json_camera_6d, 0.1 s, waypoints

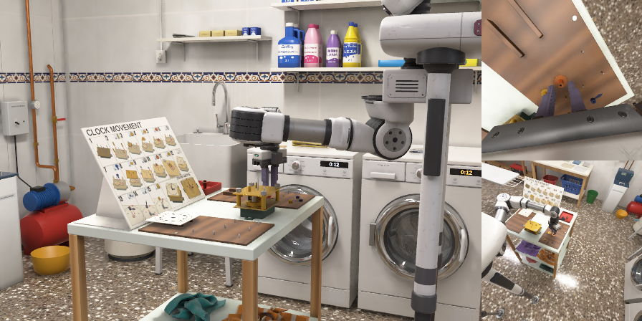R 95 83 1786, 1 99 16, 78 -10 62, 25. Base. Camera 403, 0 -99 -16
{"arm": {"position": [0.095, 0.083, 1.786], "rotation": [-0.630, -0.118, 0.768, 0.776, -0.104, 0.621], "gripper": 0.025}, "base": [0.000, 0.000, 0.000]}

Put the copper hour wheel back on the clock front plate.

{"arm": {"position": [0.094, 0.083, 1.786], "rotation": [-0.634, -0.120, 0.764, 0.773, -0.103, 0.625], "gripper": 0.025}, "base": [0.000, 0.000, 0.000]}
